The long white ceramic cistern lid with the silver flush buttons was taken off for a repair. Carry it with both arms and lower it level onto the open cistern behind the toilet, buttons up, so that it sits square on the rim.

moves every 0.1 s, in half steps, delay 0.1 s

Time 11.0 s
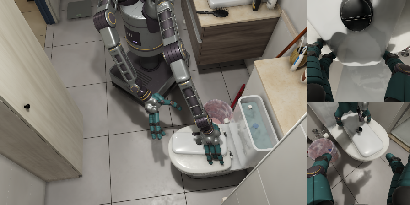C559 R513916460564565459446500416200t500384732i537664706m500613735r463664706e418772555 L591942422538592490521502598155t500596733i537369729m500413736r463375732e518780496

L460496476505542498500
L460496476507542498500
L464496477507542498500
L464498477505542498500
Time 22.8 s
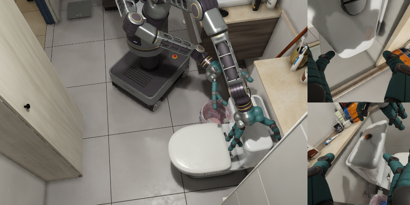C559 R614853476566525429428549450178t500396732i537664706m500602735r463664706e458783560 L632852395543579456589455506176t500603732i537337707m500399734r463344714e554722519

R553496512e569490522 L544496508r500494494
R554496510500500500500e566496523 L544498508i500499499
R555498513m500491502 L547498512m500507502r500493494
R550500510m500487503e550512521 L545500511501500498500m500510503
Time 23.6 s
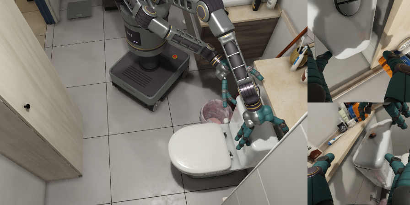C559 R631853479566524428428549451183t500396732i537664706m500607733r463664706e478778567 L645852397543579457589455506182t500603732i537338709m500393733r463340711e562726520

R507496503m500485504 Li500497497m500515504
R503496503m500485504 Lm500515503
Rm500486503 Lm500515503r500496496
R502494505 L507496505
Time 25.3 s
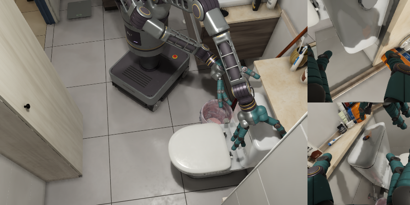C559 R621851478566523429429550450202t500384732i537664706m500616735r463664706e468775563 L636850395544578456588453506199t500614733i537339710m500386735r463339710e554721518

R424452490 L426450493t500506499
R431446490t500498499 L430446492
R441448492 L438448493
R453456493 L454456497
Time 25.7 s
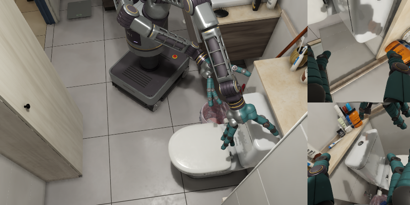C559 R604842476567523429430550450202t500381732i537664706m500617735r463664706e451766558 L619840393545578456588453506202t500619732i537339710m500384735r463339710e543712519

R474470496 L472472500
R491484501 L489488500
R499494502
hold
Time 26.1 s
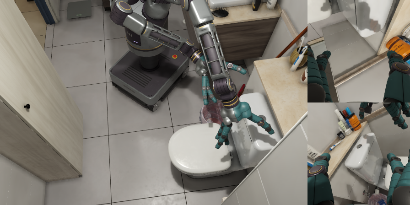C559 R597836475567524430430550450202t500381732i537664706m500617735r463664706e444760557 L612834393545578457588453506202t500620732i537339710m500384735r463339710e539708520

hold
R499494502
L500492504
L500492506
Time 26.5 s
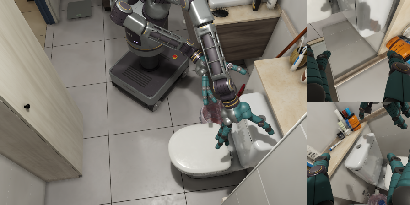C559 R597836474567523429429550450202t500381732i537664706m500617735r463664706e444760557 L612835392544578457588453506202t500620732i537339710m500384735r463339710e539708520

L498492506
hold
hold
R499496504
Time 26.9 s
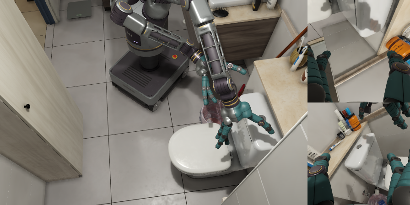C559 R597836474567523429429550450202t500381732i537664706m500617735r463664706e444760557 L612834393544578457588453506202t500620732i537339710m500384735r463339710e539707521

hold
hold
hold
hold
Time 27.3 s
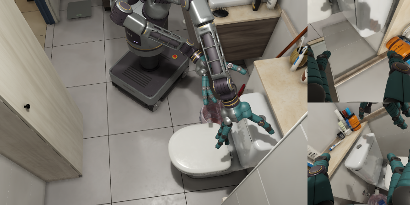C559 R597836475567523429429550450202t500381732i537664706m500617735r463664706e444760557 L612834393544579457588453506202t500620732i537339710m500384735r463339710e539707520

hold
hold
hold
hold
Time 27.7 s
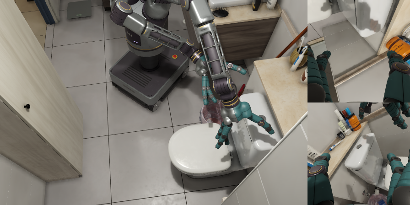C559 R597836475567523429429550450202t500381732i537664706m500617735r463664706e444760557 L612834393544579457588453506202t500620732i537339710m500384735r463339710e539707521

done
